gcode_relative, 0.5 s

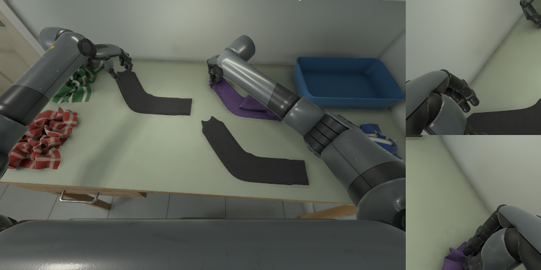R 703 -49 817, 1 0 -100, 87 49 1, 0, tips 17 32 123, 24 48 124, 6 47 124, -13 48 121. L 677 307 881, 8 -6 -100, -86 50 -10, 43, tips 17 -17 123, 26 -76 125, 6 -77 124, -15 -77 121. Base. Head 0 60. Camera 116 0 1371, 50 0 -87, 0 -100 0

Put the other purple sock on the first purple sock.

T1 G91 G1 X-8.5 Y-11.0 Z31.1 A-0.1 B-0.2 C2.9 S0.0
T1 M100 (thumb) 0.8 1.1 -0.5
T1 M100 (index) 0.0 -1.5 -1.0
T2 G91 G1 X0.0 Y0.0 Z0.0 A0.0 B0.0 C0.0 S43.6
